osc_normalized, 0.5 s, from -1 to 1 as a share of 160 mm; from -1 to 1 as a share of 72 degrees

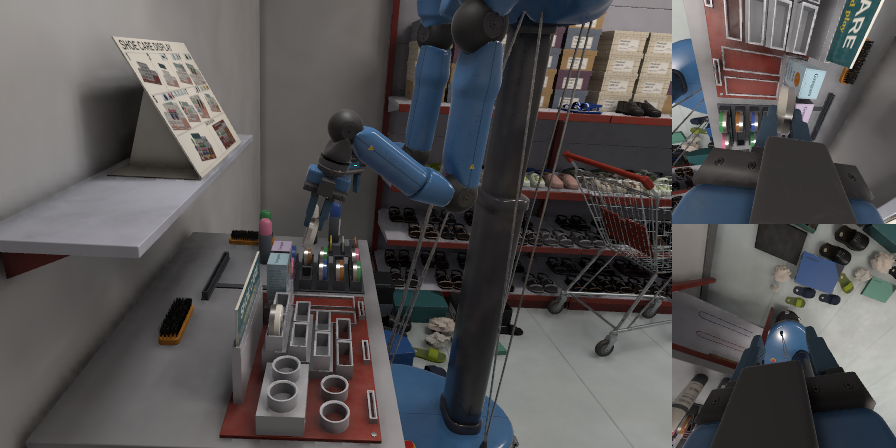R 294 -484 927, 1 0 -100, -79 -62 -1, 59. L 407 281 1068, 26 -1 -97, 97 0 26, 21. Base. Camera 381 1239 1421, -2 -94 -35, -100 0 5

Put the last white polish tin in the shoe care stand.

[0.000, 0.000, 0.000, 0.000, 0.000, 0.000, -0.27, 0.307, 0.606, -0.191, 0.019, 0.122, 0.004, 0.75, 0.000, 0.000, 0.000]
